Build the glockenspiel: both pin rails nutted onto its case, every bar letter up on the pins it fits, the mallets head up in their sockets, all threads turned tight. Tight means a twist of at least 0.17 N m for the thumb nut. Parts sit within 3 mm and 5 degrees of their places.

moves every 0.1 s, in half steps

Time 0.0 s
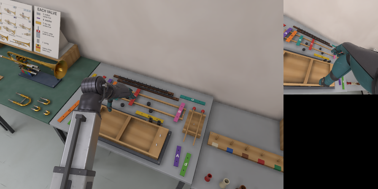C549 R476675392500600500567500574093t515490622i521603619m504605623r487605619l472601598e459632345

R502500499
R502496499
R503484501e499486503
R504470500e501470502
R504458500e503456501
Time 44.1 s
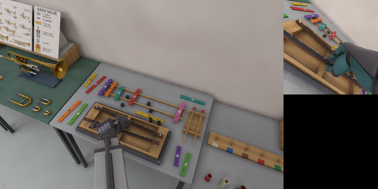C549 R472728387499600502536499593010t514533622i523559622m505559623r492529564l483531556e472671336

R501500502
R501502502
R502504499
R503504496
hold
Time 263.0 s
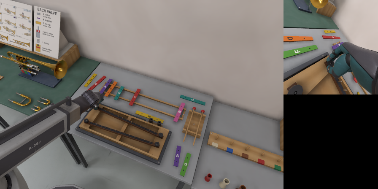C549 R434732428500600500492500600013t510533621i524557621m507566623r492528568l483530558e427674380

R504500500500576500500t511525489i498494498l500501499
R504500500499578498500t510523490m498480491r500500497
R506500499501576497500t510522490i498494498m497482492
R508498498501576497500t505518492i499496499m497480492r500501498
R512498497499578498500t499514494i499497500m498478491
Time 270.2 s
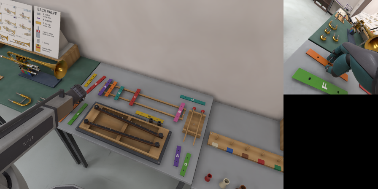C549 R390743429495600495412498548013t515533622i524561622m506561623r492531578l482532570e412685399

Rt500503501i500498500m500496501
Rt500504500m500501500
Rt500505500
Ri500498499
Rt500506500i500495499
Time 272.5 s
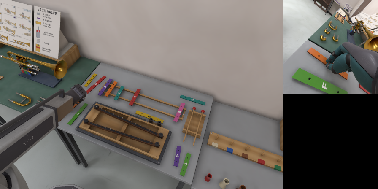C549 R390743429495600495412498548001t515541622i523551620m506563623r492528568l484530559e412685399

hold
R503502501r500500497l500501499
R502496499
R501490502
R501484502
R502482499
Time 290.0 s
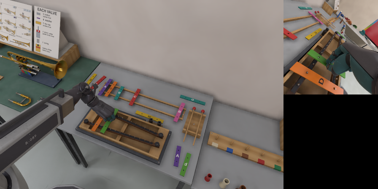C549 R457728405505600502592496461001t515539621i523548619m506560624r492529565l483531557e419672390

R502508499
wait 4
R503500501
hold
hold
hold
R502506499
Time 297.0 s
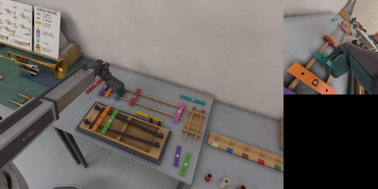C549 R465742464499600500595501468023t515529622i524566623m506567623r491532578l482532570e430685446

Ri500493499
Ri500496499
Rt501508498i499497499m500497499r500499498l501500500
R500500500t502516495i498495499m500494498r500499496l501499497
Rt503520493i498491498m500492497l502499496
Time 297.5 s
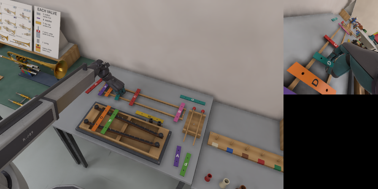C549 R464742464499600500595501468019t514530622i524564623m506565622r491531577l482532569e430685446

Rt502517494i498489497r500499496l502499496
Ri498488497m499492497r500499496l502500496
Rr500499496l501499496
Rr500499496l501499496
Rr500499496l501499496
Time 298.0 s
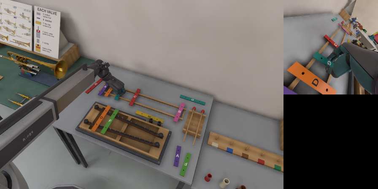C549 R464742464499600500595501468018t514531621i523563623m506565622r492529571l484530561e430685446

Rr500499496
Rr500499496l500500498
R501494497r500499496
R503482496
R511470486502496499500r500500496l500501499
R521460465500488500500
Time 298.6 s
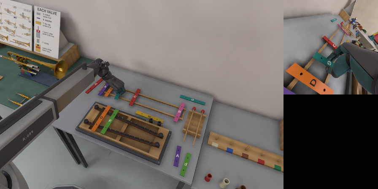C549 R465739463500600501595501469018t514531621i523563623m506565622r492528567l483530558e430683444

R532456442500476500500
R542458426500462500500
R547466418500442500500
R545478418500424500500
R543488419500412500500
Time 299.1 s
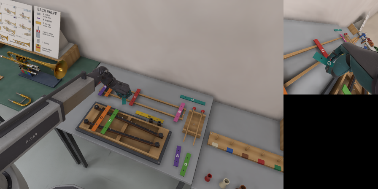C549 R475729445499600500599501511018t514531621i523563623m506565622r492528565l483531557e438674416

R542492422501408502500
R543492424501408502500
R543490428502414499500
R543490428502416499500
R542492431501416502500
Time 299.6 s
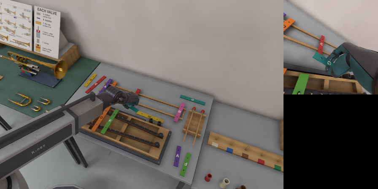C549 R484727427500600499567501575018t514531621i523563623m506565622r492528565l483531557e456671383

R542492431501414502500
R545490427503408501500
R544490426502406504500
R546492425500406504500
R545492423499404503500
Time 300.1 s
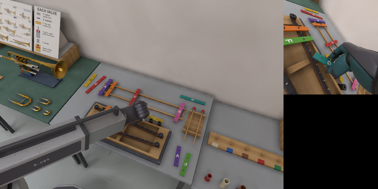C549 R496725406501600500485500599018t514531621i523563623m506565622r492528565l483531557e484669365

R547494422499402503500
R548500419499404503500
R549510417497406504500
R546516420497410504500
R533512449497442504500
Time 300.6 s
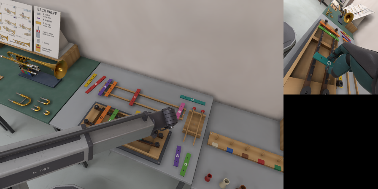C549 R507726384501600501415500553018t514531621i523563623m506565622r492528565l483531557e511671361

R513506481497478504500
hold
hold
hold
hold
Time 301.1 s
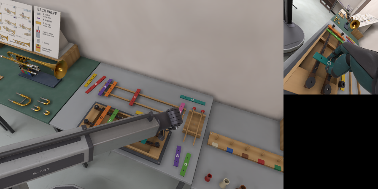C549 R509726382500600501411500545018t514531621i523563623m506565622r492528565l483531557e514672361

hold
hold
R501500502
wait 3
R501504502500498500500
R503508505
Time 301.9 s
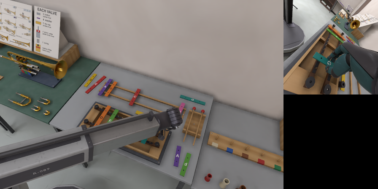C549 R509727382500600500410500544018t514531621i523563623m506565622r492528565l483531557e514672362

R504508505
R503504501
R500504500
R500506500
R500508500
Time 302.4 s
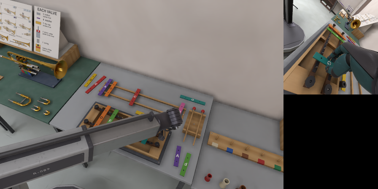C549 R509729383500600500410500544018t514531621i523563623m506565622r492528565l483531557e514674362

R500506500
R501506502
R503506501
hold
R500502500
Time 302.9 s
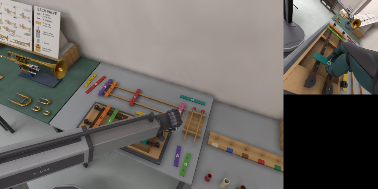C549 R509730383500600500410500544018t514531621i523563623m506565622r492528565l483531557e515675362

hold
hold
hold
R502506499
R502512499t502516495i499489498r500501498l501500500
hold
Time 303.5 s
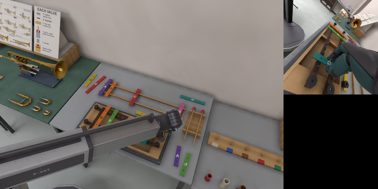C549 R509731382500600500410500544018t514531621i524563623m506565622r492528565l483531557e514676362

R501504502
hold
hold
Rt501513496i499493498m500495498
Rt500504499i500498500m500498500r500500499
Rt500499500i500501500m500501500r500500501
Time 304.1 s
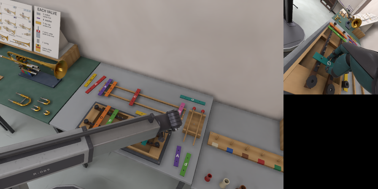C549 R509732383500600500410500544019t514530622i524563623m506565622r492529565l483531556e514677362

Rr499500500
Rt500499500i500501500m500501500r500500499
Rm500501500r500500499
Rt500497500i500503500m500503500
hold
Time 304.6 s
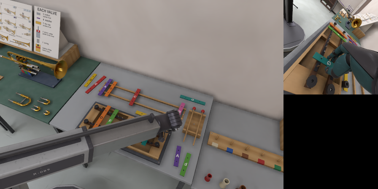C549 R509732383500600500410500544025t514527622i524566623m506568622r492529565l483531556e515677362

Rm500501500r500500501l500500502
Rt501500500i500503500r499501505
Ri500502500r499501505l499501507
R500500500l500500508
Rr500501503l499501509
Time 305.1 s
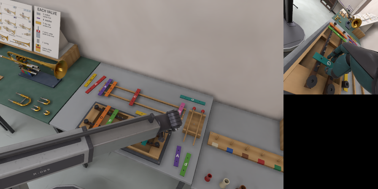C549 R509732383500600500410500544027t514526622i524569624m506568622r492530571l483531563e514677362

Rr500501503l500501505
Rr500501503l500502504
R501496502t501502500i500494500m500500501r500501505l500501505
R501480506t501505500m500497501l500501504
R502462514500508500500t500505500m500496500
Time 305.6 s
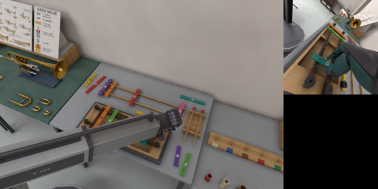C549 R509729383500600500411500545021t515529622i524564623m506567623r492531578l482532570e514675363

R504460540500530500500t500501500i499497500m500499500
R504468564499554503500t500506498i499496499m500497499r500499498l501500499
R503482576499574503500t500501500i499500500m500499500r499500500l501500500
R503494576499588503500t500502500i500499500
R504498573501596502500t501506498i500497499m500497499r500499497l501500499
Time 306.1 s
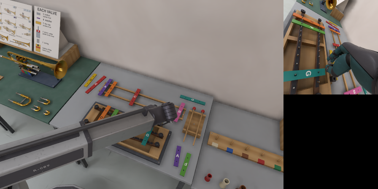C549 R510724398498600499444500583015t515533622i523562623m506564623r491531578l482532570e509669366

R506500573501598502500t500499500i501501500m500499500r500500499l500500501
R504504573501594502500
R505516571501590502500i500503501r500500501
R503546565503582501500
R502568555503568501500
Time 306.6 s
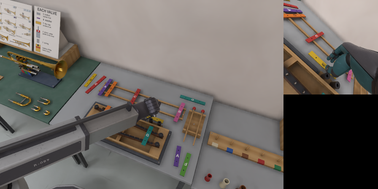C549 R511728416494600501522500598016t515532622i524563623m506563623r491531578l481532571e492673374

R501552535502540499500
R502522513
hold
hold
hold
